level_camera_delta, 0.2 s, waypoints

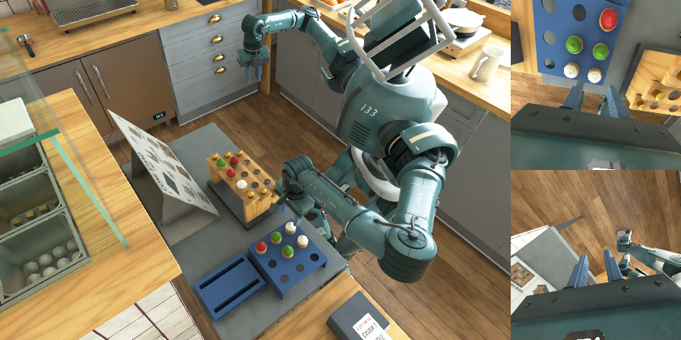R -17 748 1075, -1 100 -1, 95 1 31, 29. L 93 822 508, -1 100 0, -58 0 81, 42. Base. Camera 966, -1 77 64, 100 1 0

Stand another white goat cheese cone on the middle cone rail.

R500500500500500500500 L526509467500500499500 B500500500
